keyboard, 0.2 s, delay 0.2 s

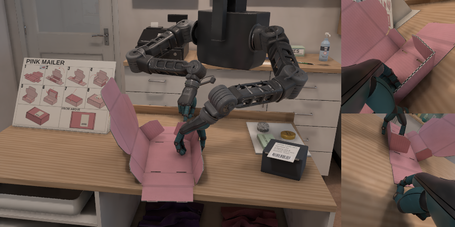R 81 536 1406, 2 100 4, -50 4 -87, 0, tips 32 78 94, 30 112 121, 5 41 64, -10 38 59. L 75 529 1082, 3 100 -1, 97 -3 -25, 40, tips 15 -19 125, 21 -74 125, 4 -74 125, -12 -75 122. Base. Camera 547, 0 34 94, 100 0 0

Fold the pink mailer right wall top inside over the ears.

R> s2 index 0 -1 0
